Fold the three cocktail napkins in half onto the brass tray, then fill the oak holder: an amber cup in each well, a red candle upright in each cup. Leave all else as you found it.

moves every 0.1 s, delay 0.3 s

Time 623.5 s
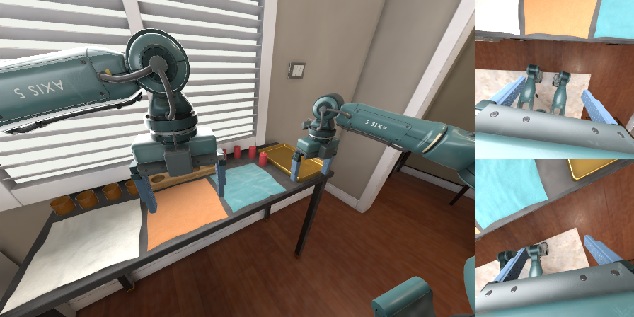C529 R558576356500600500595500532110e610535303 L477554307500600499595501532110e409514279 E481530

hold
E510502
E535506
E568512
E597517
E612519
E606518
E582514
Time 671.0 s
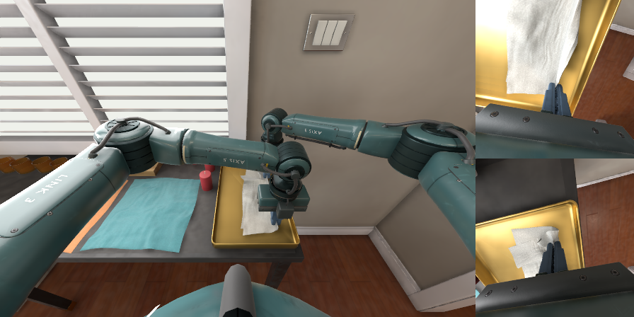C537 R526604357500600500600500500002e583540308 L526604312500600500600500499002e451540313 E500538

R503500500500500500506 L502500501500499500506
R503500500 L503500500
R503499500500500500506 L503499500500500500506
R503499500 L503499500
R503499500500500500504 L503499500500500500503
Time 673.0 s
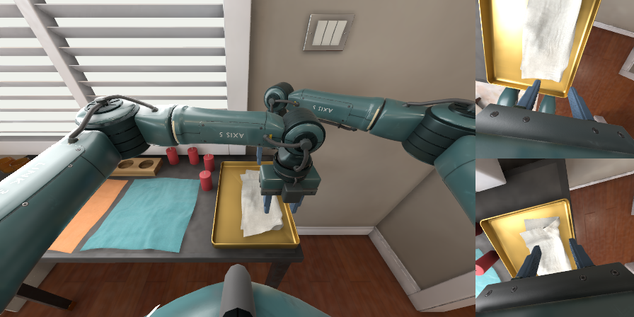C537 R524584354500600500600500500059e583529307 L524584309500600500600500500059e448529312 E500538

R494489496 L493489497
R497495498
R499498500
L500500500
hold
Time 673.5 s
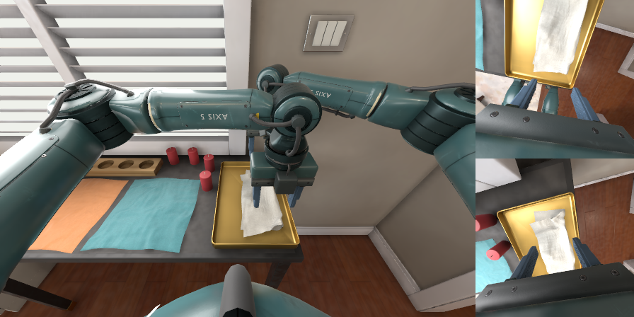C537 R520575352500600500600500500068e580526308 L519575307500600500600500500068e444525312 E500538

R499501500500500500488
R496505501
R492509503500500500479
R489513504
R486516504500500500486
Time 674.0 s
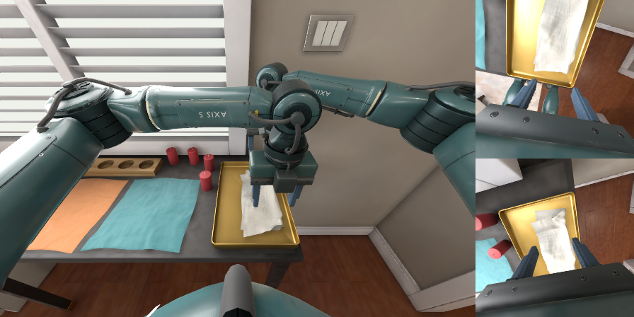C537 R518577352500600500600500500053e580526308 L519575307500600500600500500068e444525312 E500538

R484519504
R483519504500500500486
R484521505
R484521505500500500486
R485520504
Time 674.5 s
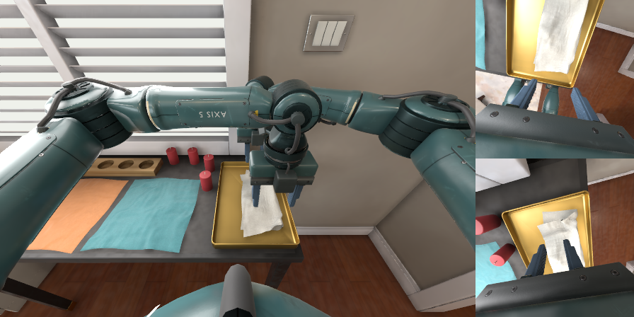C537 R510586354500600500600500500023e573531310 L519575307500600500600500500068e444525312 E500538

R487519504501500500486
R490518503
R493517501
R496515501
R498514500
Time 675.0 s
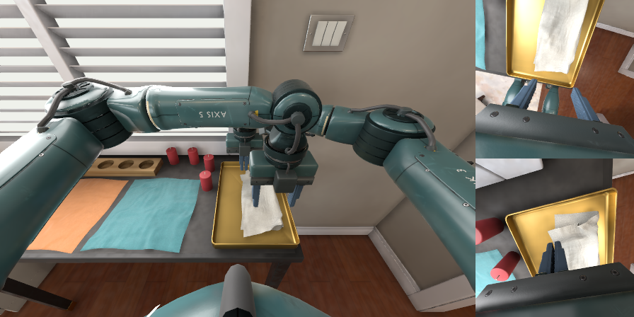C537 R504595356501600500600499500000e565536312 L519575307500600500600500500068e444525312 E500538

R499513500
R500513500
R500512500
R500511500
R500509500
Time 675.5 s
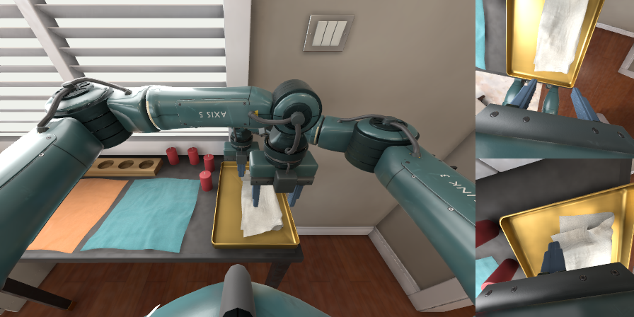C537 R503603356500600500600500500000e563540312 L519575307500600500600500500068e444525312 E500538

R500506500
R500504500
hold
hold
R500503501
hold
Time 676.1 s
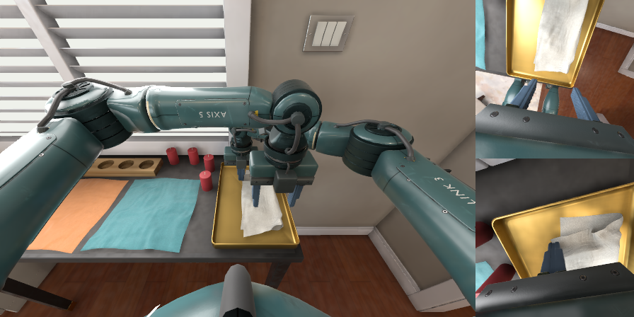C537 R503606357501600500600499500000e563542313 L519575307500600500600500500068e444525312 E500538

R500502502
R501502503
R501502504
R501502505
R501502506
R501502507
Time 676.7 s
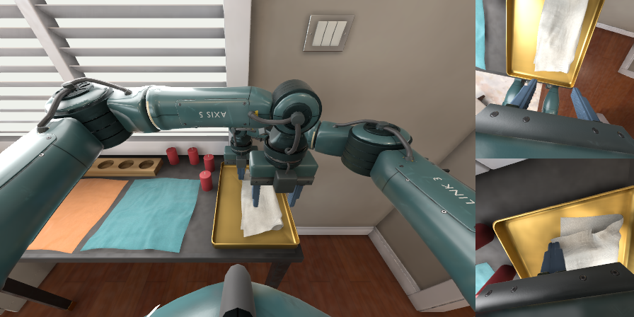C537 R503606358500600500600500500000e562542313 L519575307500600500600500500068e444525312 E500538

R501502506
R501502506
R502502506
R502502506
R501502504
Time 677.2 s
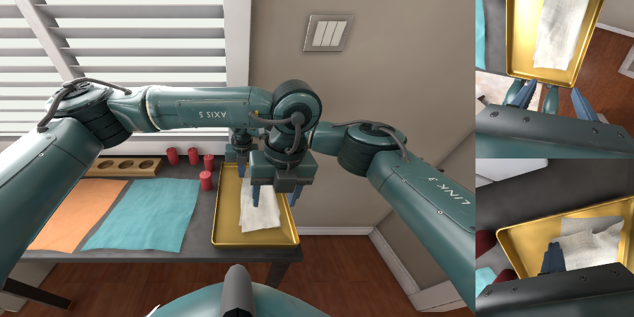C537 R503606361500600500600500500000e560542313 L519575307500600500600500500068e444525312 E500538

R500502503
hold
hold
hold
L496504502500500500489
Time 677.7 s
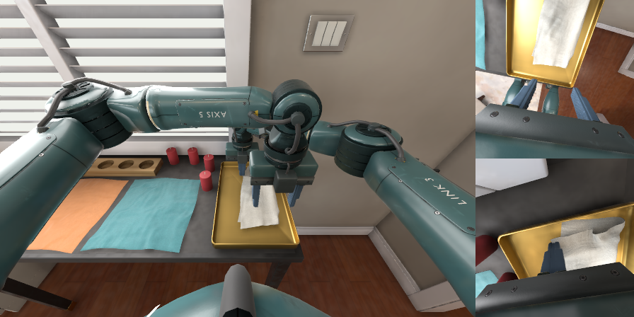C537 R504606363500600500600500500000e559543313 L519575307500600500600500500068e444525312 E500538

L491508503500500500477
L487511505
L485512506500500500478
L482514507
L480516507500500500485
L481517507
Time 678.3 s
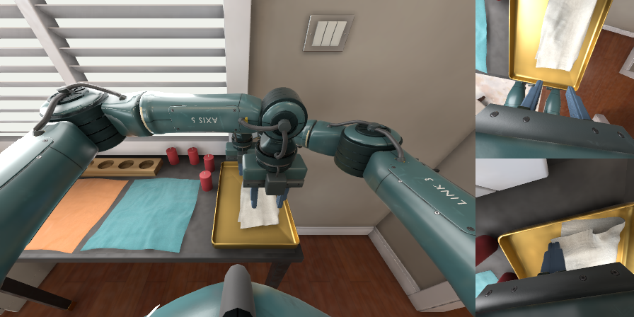C537 R504606363500600500600500500000e559542313 L513580309500600500600500500034e439528312 E500538

L482517507500500500486
L482517506
L484516506500500500486
L487516505
L491515504
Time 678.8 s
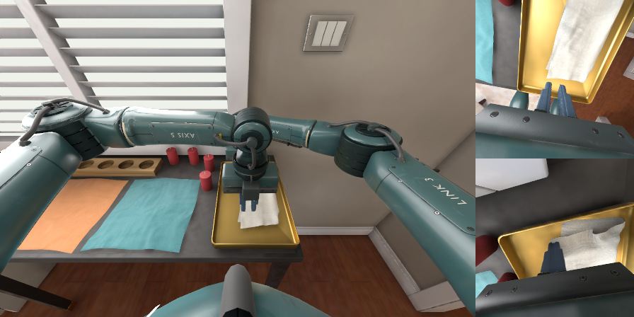C537 R504606363500600500600500500000e559542313 L504588312500600500600500500011e429533312 E500538

L494514502
L496514501
L496514501
L497513502
L498513501
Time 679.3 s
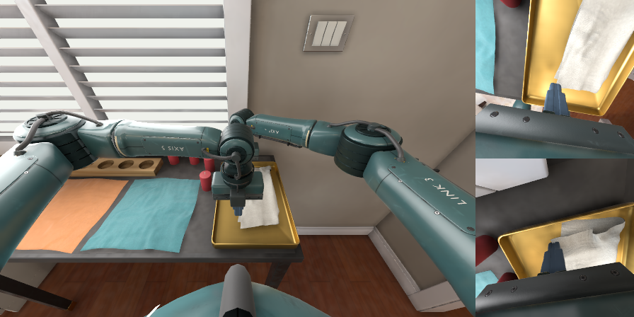C537 R504606363500600500600500500000e559542313 L499597314500600500600500499000e424538311 E500538

L498512500
L499509501
L499506501
hold
L500501500
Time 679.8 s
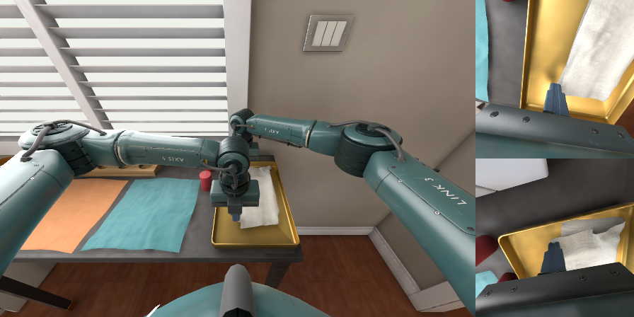C537 R504606363500600500600500500000e559542313 L498603314500600500600500500000e423541311 E500538

L500501500
hold
hold
hold
L501502500
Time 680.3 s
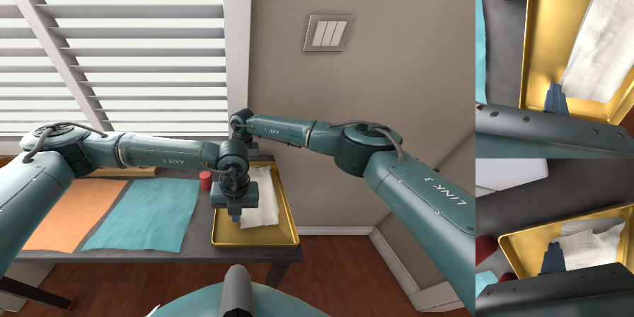C537 R504606363500600500600500500000e559542313 L498604314500600500600500500000e423541311 E500538

L501504500
L502505500
L502506500
L501505499
L501504499
hold
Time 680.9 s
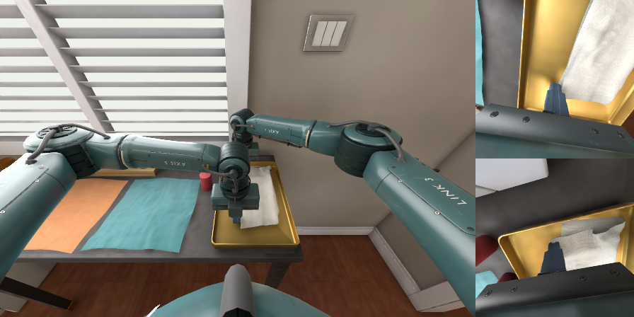C537 R504606363500600500600500500000e559542313 L499606314500600500600500499000e424543311 E500538

hold
L500501499
L500501498
L500501496
L499501495
L499501495
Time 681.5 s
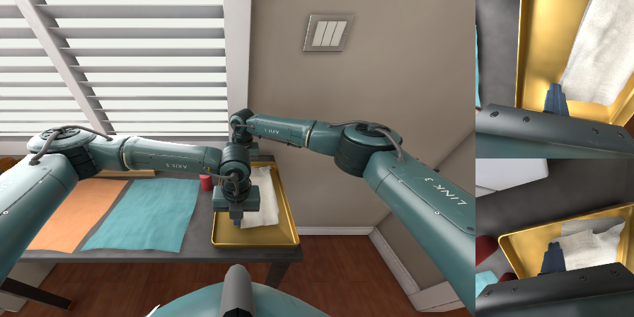C537 R504606363500600500600500500000e559542313 L499607313500600501600500500000e424543311 E500538

L500501495
L500501494
L500501494
L500501495
L500501496e501496501
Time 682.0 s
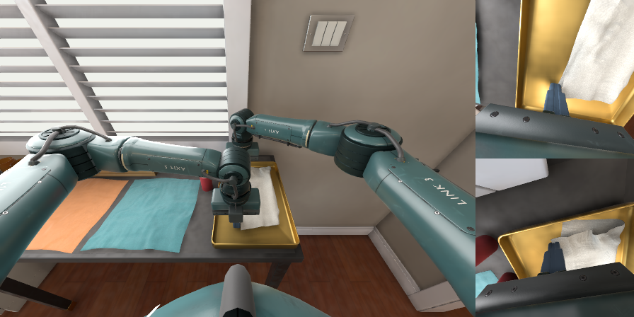C537 R504606363500600500600500500000e559542313 L499607311500600501600500500000e424543311 E500538

L500500496e502497500
Le501499500
L500501499
hold
hold
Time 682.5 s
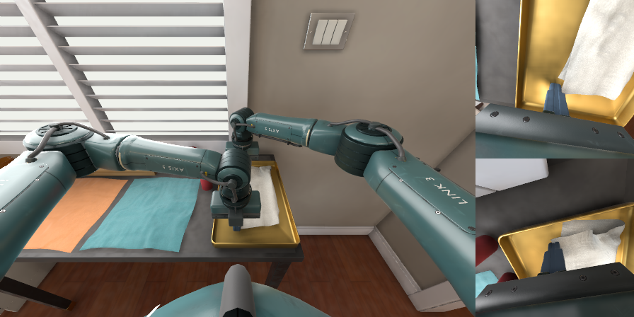C537 R504605363500600500600500500000e559542313 L499606308500600500600500499000e424542311 E500538

L499498501
L498495503
L497494505
L498495505
L499497506
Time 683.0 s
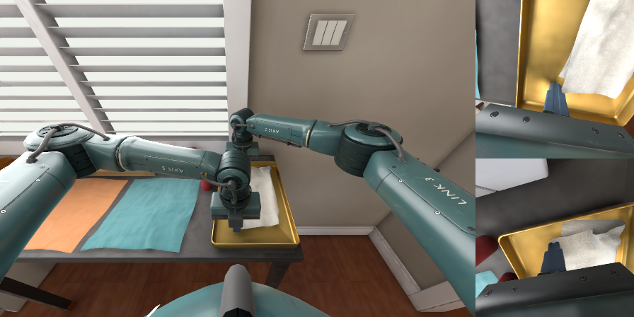C537 R504606363500600500600500500000e559542313 L498605309500600500600500500000e423541311 E500538

L501499508
L501501508
L501501506
L501502504
L501504502
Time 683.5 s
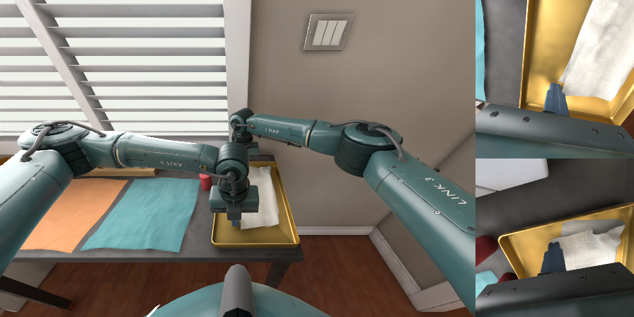C537 R504606363500600500600500500000e559542313 L498604312500600500600500500000e423541311 E500538

L500505500
L500505500
L500505501
L500504501
hold
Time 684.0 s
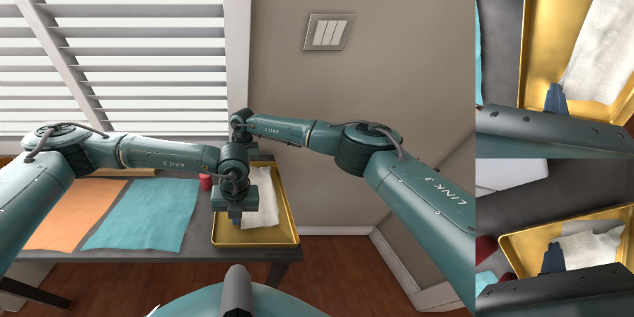C537 R504606363500600500600500500000e559542313 L498606313500600500600500500000e423542311 E500538

hold
L500503499
L500503498
L500503496
L499503495499500501500
L499503494
L499503494
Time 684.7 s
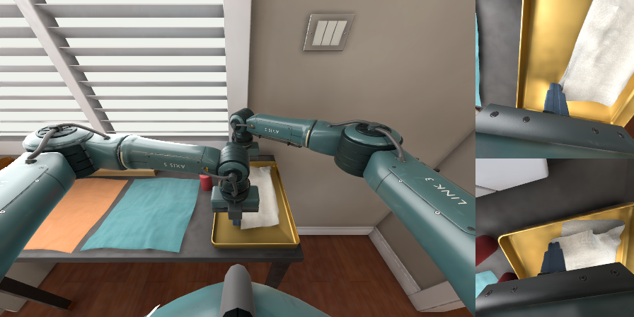C537 R504606363500600500600500500000e559542313 L498606313501600501600499500000e423542311 E500538

L499503494
L499503493
L499503493
L499503493
L499503494
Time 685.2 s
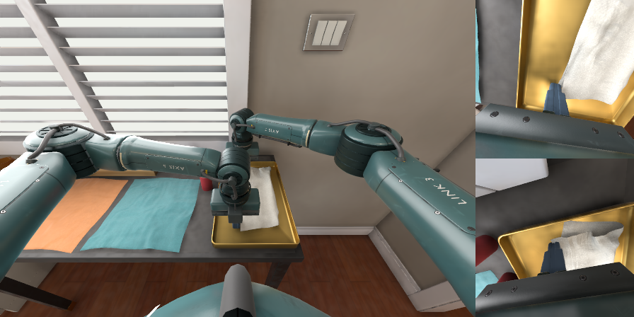C537 R504606363500600500600500500000e559542313 L498606310500600501600500500000e424542311 E500538

L500503495
L500503495
hold
L499503497
hold
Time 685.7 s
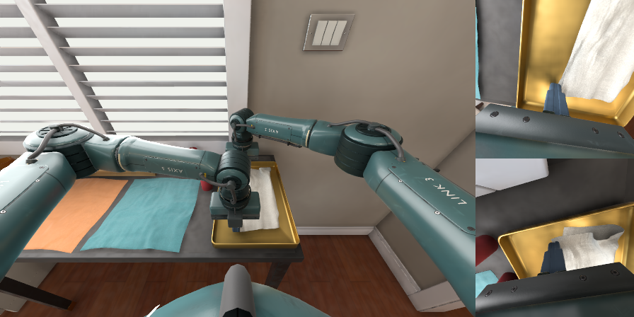C537 R504606363500600500600500500000e559542313 L498606308500600501600500500000e424542311 E500538

hold
hold
R501499500 L499500499
R501496500 L499496499
R500492500 L499492499
R499489499 L499489499
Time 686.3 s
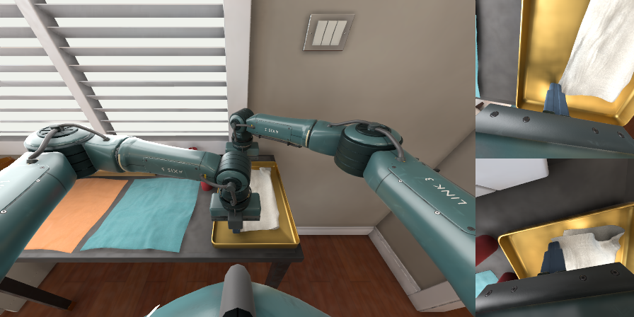C537 R504605362500600500600500500000e559542313 L498606307500600500600500500000e424542311 E500538

R499489498 L499487499
R499488498500500500510 L499487499500500500510
R497487497 L498486499
R495486496500500501518 L496485499500500500519
R491484493 L493484497
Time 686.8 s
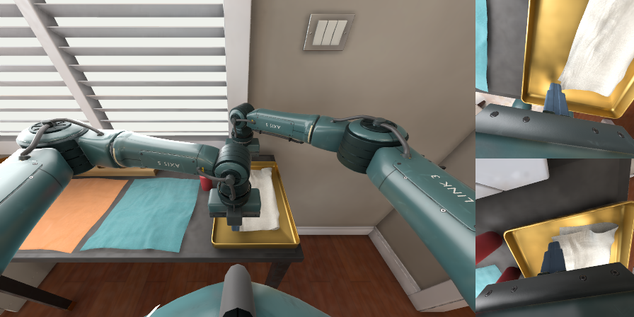C537 R503600362500600501600500500006e560539313 L498600307500600500600500500000e423539311 E500538

R487482491500500500511 L489483496500500500529
R483481489 L487481496
R480481488499500500511 L486481495500500500522
R479480488 L485481495
R479481488500500500510 L484481494500500500513
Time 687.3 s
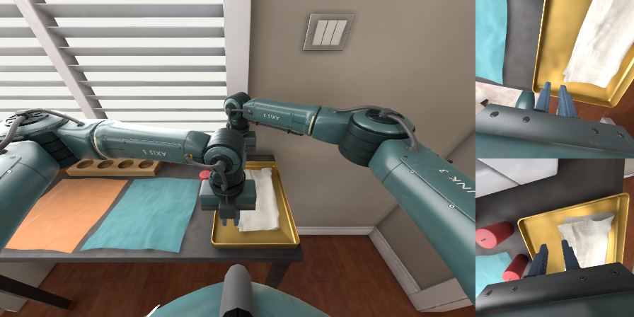C537 R498591358500600501600500500030e558535313 L493591305500600500600500500026e418534309 E500538

R480481488 L484481495
R480482488500500500511 L484483495500500501511
R482485489 L486485495
R484487491500500500511 L488488496499500500511
R488490493 L491490497
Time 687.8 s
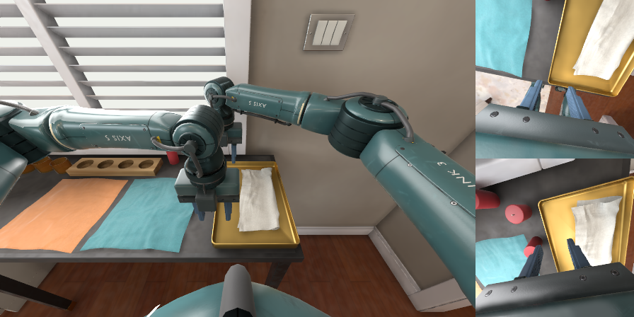C537 R487581351500600500600500500057e551530312 L485581303500600501600500500057e410529305 E500538

R492493495 L494493498
R496497497 L497497499
hold
R500500500 L500500500
hold
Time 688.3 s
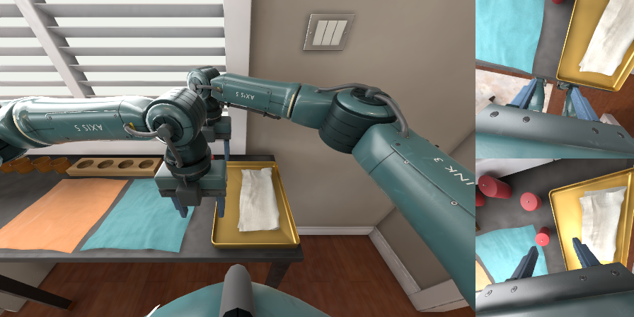C537 R481576348500600500600500500068e546527311 L481576301500600500600500500068e406527303 E500538

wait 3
B500502500
B500506500
B500509500
B500512500
B500515500
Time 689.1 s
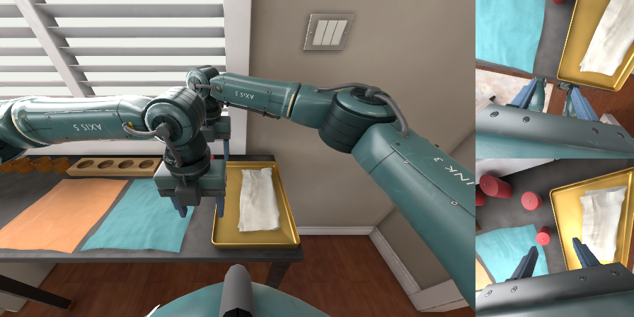C537 R481576348500600500600500500068e547527311 L481576301500600500600500500068e406527303 E500538

B500518500
B500520500
B500522500
B499525500
B499528500
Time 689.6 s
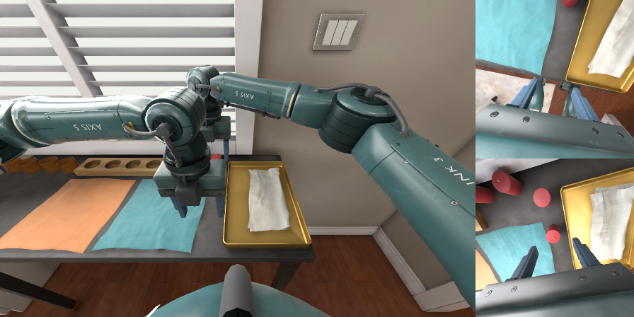C537 R481576348500600500600500500068e547527311 L481576301500600500600500500068e407527303 E500538

B500530500
B500531500
B500533500
B500535500
B500537500
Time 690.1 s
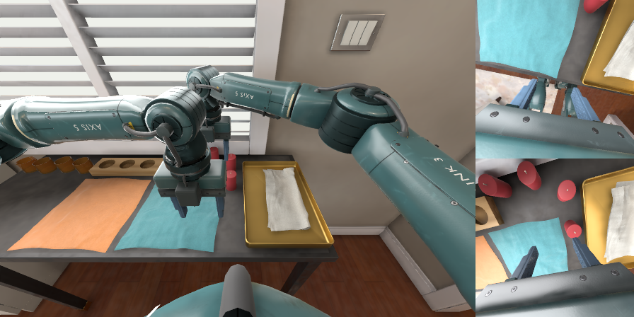C537 R481576348500600500600500500068e546527311 L481576301500600500600500500068e406527303 E500538

B500537500
B499538500
B499539500
B500540500
B500540500
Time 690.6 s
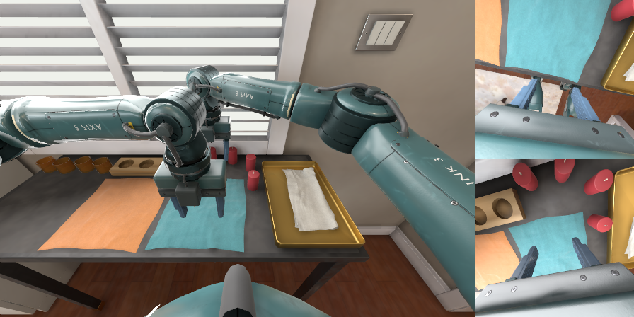C537 R481576348500600500600500500068e546527311 L481576301500600500600500500068e405527303 E500538

B500539500
B499539500
B499539500
B500539500
B500538500
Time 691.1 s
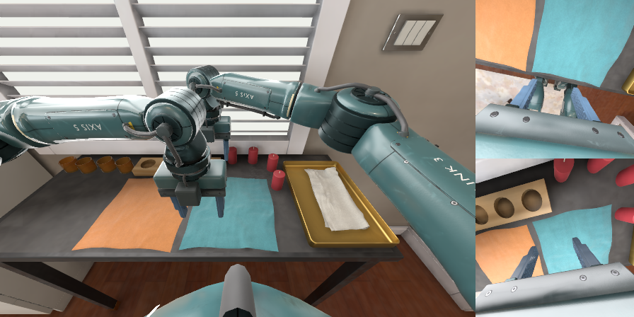C537 R481576348500600500600500500068e548527311 L481576301500600500600500500068e408527303 E500538

B500537500
B500535500
B500533500
B499532500
B499530500
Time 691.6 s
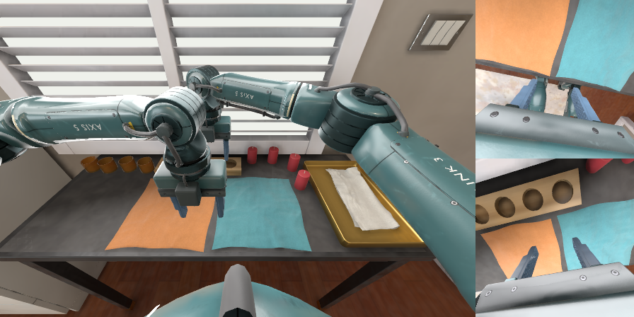C537 R481576348500600500600500500068e548527311 L481576301500600500600500500068e407527303 E500538

B500528500
B500525500
B500523500
B500521500
B500518500
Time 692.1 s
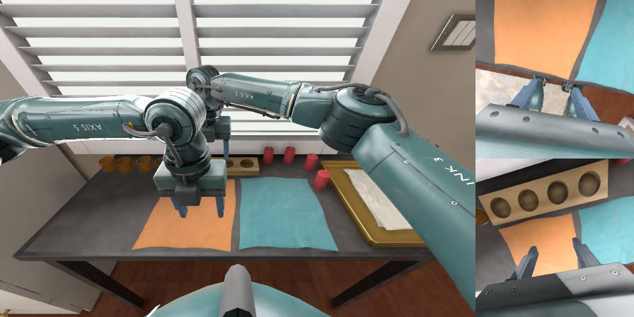C537 R481576348500600500600500500068e547527311 L481576301500600500600500500068e407527303 E500538

B500515500
B500512500
B500510500
B500507500
hold
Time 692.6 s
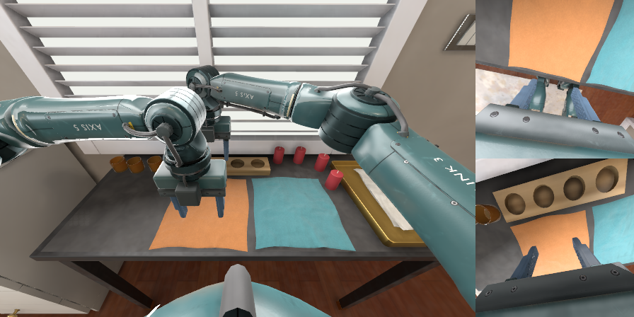C537 R481576348500600500600500500068e547527311 L481576301500600500600500500068e406527303 E500538

hold
hold
R500505500 L499505500
R499510500 L499510500
R499514501 L498514500
